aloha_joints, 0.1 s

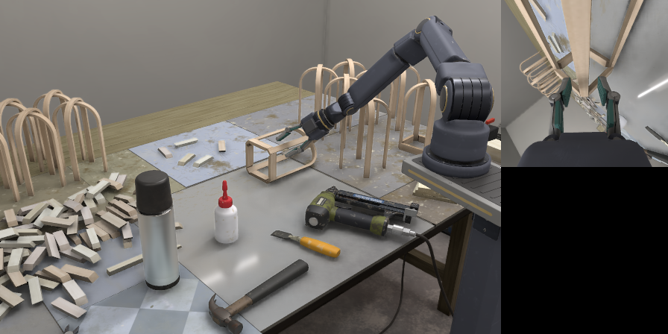R joints 36 75 39 89 62 14 157, 674 61 113, 50 60 -63, -69 -15 -71, 46. Camera -546 820 736, 80 -42 -44, -47 -88 -1
[0.630, 1.312, 0.678, 1.559, 1.079, 0.250, 2.743, 0.48]

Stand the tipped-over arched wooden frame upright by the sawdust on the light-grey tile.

[0.608, 1.334, 0.670, 1.522, 1.082, 0.251, 2.749, 0.06]
